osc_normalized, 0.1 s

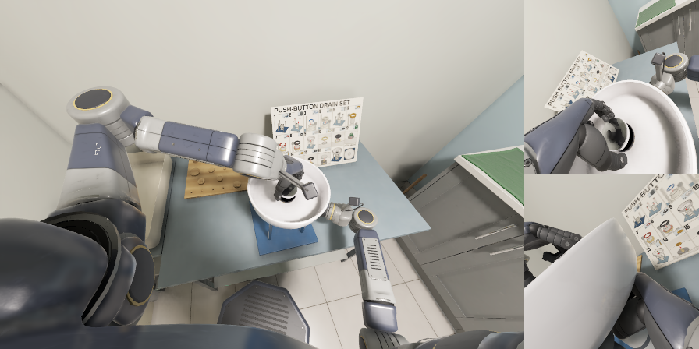R 403 6 138, -42 90 -14, 91 42 0, 15, tips 14 27 124, 15 68 125, 7 46 63, -10 43 56, -22 42 51. L 401 12 235, 0 0 -100, -89 46 1, 66, tips 15 -6 125, 23 -87 125, 6 -87 125, -10 -40 66, -21 -39 59. Base. Head 13 52. Camera 107 18 660, 60 14 -79, 23 -97 0

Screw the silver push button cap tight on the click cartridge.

[0.000, 0.000, 0.000, 0.000, 0.000, 0.000, 0.99, 0.000, 0.000, 0.000, 0.000, 0.000, 0.000, 0.000, 0.000, 0.000, 0.000, 0.000, 0.000, 0.000, 0.000, 0.000, -0.002, -0.007, -0.002, -0.008, 0.008, 0.325, -0.34, 0.001, -0.013, 0.000, 0.000, 0.007, 0.000, 0.000, 0.008, 0.000, 0.000, 0.000, 0.000, 0.000, 0.000, 0.000, 0.000, 0.000, 0.000, 0.000, 0.000]
